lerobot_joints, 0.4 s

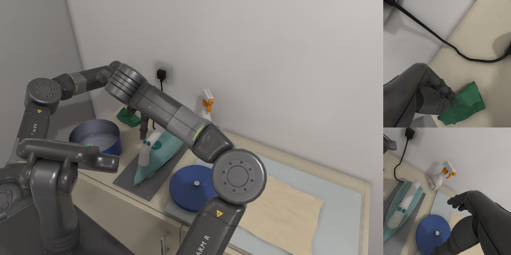R joints 142 5 -83 88 -86 98 -96, 429 82 298, 0 0 -100, 100 0 0, 96, tips 15 -12 123, 21 106 124, 4 106 125, -13 107 122, -28 104 102. L joints -55 139 46 57 114 -59 2, 643 422 41, -29 12 -95, -95 5 29, 0, tips 14 -38 126, 21 -50 125, 4 -48 126, -13 -47 121, -28 -49 109. Torso joints 173. Camera -12 -327 836, 62 41 -68, 58 -81 4
{"right_j1.pos": 141.6, "right_j2.pos": 4.8, "right_j3.pos": -82.9, "right_j4.pos": 88.1, "right_j5.pos": -85.9, "right_j6.pos": 97.7, "right_j7.pos": -96.2, "right_grip.pos": 100, "right_thumb_x.pos": 14.9, "right_thumb_y.pos": -12.0, "right_thumb_z.pos": 123.1, "right_index_x.pos": 21.1, "right_index_y.pos": 105.6, "right_index_z.pos": 124.2, "right_middle_x.pos": 3.9, "right_middle_y.pos": 106.3, "right_middle_z.pos": 125.3, "right_ring_x.pos": -12.6, "right_ring_y.pos": 106.7, "right_ring_z.pos": 121.6, "right_little_x.pos": -28.2, "right_little_y.pos": 104.3, "right_little_z.pos": 102.2, "left_j1.pos": -54.6, "left_j2.pos": 138.8, "left_j3.pos": 45.8, "left_j4.pos": 57.0, "left_j5.pos": 114.1, "left_j6.pos": -59.5, "left_j7.pos": 1.9, "left_grip.pos": 0, "left_thumb_x.pos": 14.4, "left_thumb_y.pos": -37.8, "left_thumb_z.pos": 125.6, "left_index_x.pos": 21.1, "left_index_y.pos": -49.8, "left_index_z.pos": 125.4, "left_middle_x.pos": 3.9, "left_middle_y.pos": -48.4, "left_middle_z.pos": 126.0, "left_ring_x.pos": -12.6, "left_ring_y.pos": -46.8, "left_ring_z.pos": 121.1, "left_little_x.pos": -27.9, "left_little_y.pos": -48.9, "left_little_z.pos": 108.7, "t1.pos": 173.0}

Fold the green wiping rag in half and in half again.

{"right_j1.pos": 141.6, "right_j2.pos": 4.9, "right_j3.pos": -82.9, "right_j4.pos": 88.1, "right_j5.pos": -85.9, "right_j6.pos": 97.6, "right_j7.pos": -96.2, "right_grip.pos": 100, "right_thumb_x.pos": 14.9, "right_thumb_y.pos": -12.0, "right_thumb_z.pos": 123.1, "right_index_x.pos": 21.1, "right_index_y.pos": 105.6, "right_index_z.pos": 124.3, "right_middle_x.pos": 3.9, "right_middle_y.pos": 106.3, "right_middle_z.pos": 125.3, "right_ring_x.pos": -12.6, "right_ring_y.pos": 106.7, "right_ring_z.pos": 121.6, "right_little_x.pos": -28.2, "right_little_y.pos": 104.3, "right_little_z.pos": 102.2, "left_j1.pos": -47.3, "left_j2.pos": 127.7, "left_j3.pos": 40.9, "left_j4.pos": 76.2, "left_j5.pos": 101.3, "left_j6.pos": -41.0, "left_j7.pos": 13.9, "left_grip.pos": 0, "left_thumb_x.pos": 15.8, "left_thumb_y.pos": -48.1, "left_thumb_z.pos": 122.6, "left_index_x.pos": 20.7, "left_index_y.pos": -45.0, "left_index_z.pos": 123.8, "left_middle_x.pos": 4.6, "left_middle_y.pos": -46.1, "left_middle_z.pos": 124.2, "left_ring_x.pos": -12.5, "left_ring_y.pos": -47.5, "left_ring_z.pos": 121.1, "left_little_x.pos": -27.8, "left_little_y.pos": -49.7, "left_little_z.pos": 108.7, "t1.pos": 173.0}
